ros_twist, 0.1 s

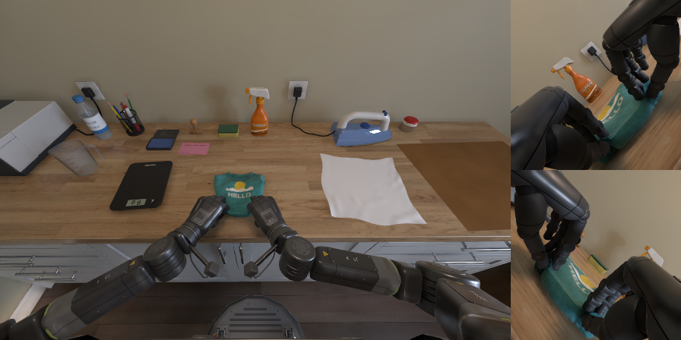R 382 7 943, 57 21 -79, 68 43 60, 1, tips 15 35 125, 22 51 126, 4 53 126, -13 50 122, -29 52 110. L 382 100 944, 57 -21 -79, -68 42 -60, 0, tips 17 -39 125, 22 -54 127, 4 -52 125, -13 -49 122, -28 -51 110. Base. Head 0 48. Camera 69 1 1481, 67 0 -74, 0 -100 0

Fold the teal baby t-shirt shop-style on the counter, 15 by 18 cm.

right_twist: {linear: {x: 0.000, y: 0.000, z: 0.000}, angular: {x: 0.00, y: 0.00, z: 0.00}}
right_gripper: {position: 0.024}
right_thumb: {thumb_x: -0.002, thumb_y: -0.052, thumb_z: 0.007}
right_index: {index_x: 0.004, index_y: 0.063, index_z: 0.002}
right_middle: {middle_x: 0.002, middle_y: 0.030, middle_z: -0.001}
right_ring: {ring_x: 0.010, ring_y: 0.064, ring_z: 0.009}
right_little: {little_x: 0.000, little_y: 0.044, little_z: -0.004}
left_twist: {linear: {x: 0.000, y: 0.000, z: 0.000}, angular: {x: 0.00, y: 0.00, z: 0.00}}
left_gripper: {position: 0.024}
left_thumb: {thumb_x: -0.001, thumb_y: 0.056, thumb_z: 0.008}
left_index: {index_x: -0.002, index_y: -0.078, index_z: 0.011}
left_middle: {middle_x: -0.002, middle_y: -0.024, middle_z: -0.001}
left_ring: {ring_x: 0.010, ring_y: -0.024, ring_z: -0.001}
left_little: {little_x: 0.007, little_y: -0.035, little_z: -0.008}
cmd_vel: {linear: {x: 0.000, y: 0.000}, angular: {z: 0.00}}
head: {pan: 0.00, tilt: 0.00}
